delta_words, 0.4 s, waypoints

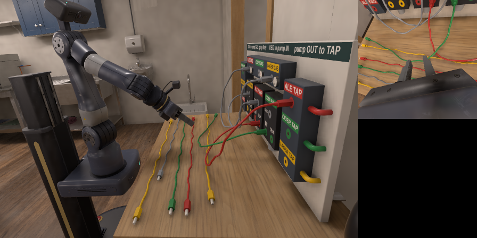R 11 274 723, 68 70 22, 32 0 -95, 31. Base. Camera 404, -3 34 94, 99 10 0

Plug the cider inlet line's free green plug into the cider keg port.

R left 10 down 2 away 148 ccw 13 B500500500
